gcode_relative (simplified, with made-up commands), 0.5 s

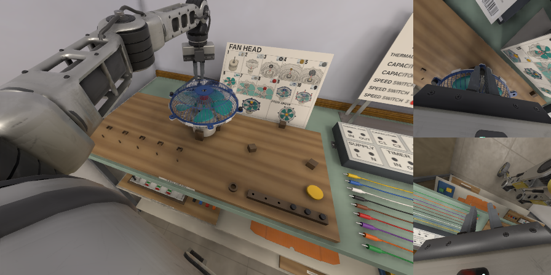R 209 -366 262, 1 -1 -100, -76 65 -1, 25. L 602 389 188, 0 0 -100, 65 -76 0, 12. Base. Head 32 47. Camera 107 42 479, 58 36 -73, 53 -85 0

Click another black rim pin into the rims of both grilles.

T2 G91 G1 X1.2 Y0.8 Z-13.4 A0.0 B0.0 C0.0 S0.0
